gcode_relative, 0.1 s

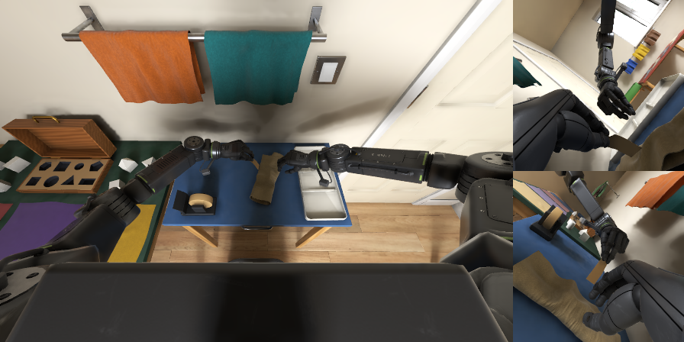R 473 -103 881, 12 37 -92, 29 88 38, 16, tips 13 23 105, 20 52 105, 5 51 105, -8 33 55, -18 33 50. L 502 22 912, 13 -71 -69, 13 70 -70, 0, tips 10 -33 105, 16 -41 105, 5 -40 106, -9 -36 47, -18 -35 43. Base. Head 0 58. Camera 123 0 1437, 53 0 -85, 0 -100 0

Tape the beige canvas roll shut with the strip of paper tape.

T1 G91 G1 X1.8 Y2.2 Z-1.0 A0.5 B-0.2 C0.0 S7.8
T1 M100 (thumb) 0.0 1.5 0.0
T1 M100 (index) 0.0 -1.7 0.0
T1 M100 (middle) 0.0 -1.5 0.0
T2 G91 G1 X-1.2 Y-8.7 Z-3.0 A0.1 B0.2 C-0.5 S0.0
